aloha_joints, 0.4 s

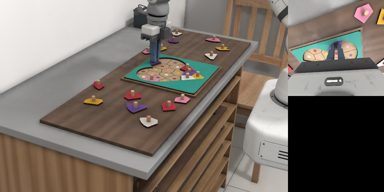R joints 26 43 98 0 38 -11, 566 -246 40, 1 0 -100, -25 -97 0, 9. Torso joints 442. Camera 41 1165 617, 33 -84 -44, -92 -39 4
[0.452, 0.751, 1.717, -0.001, 0.668, -0.198, 0.08, 0.442]

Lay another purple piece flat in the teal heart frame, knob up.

[0.452, 0.754, 1.716, -0.001, 0.665, -0.198, 0.07, 0.442]
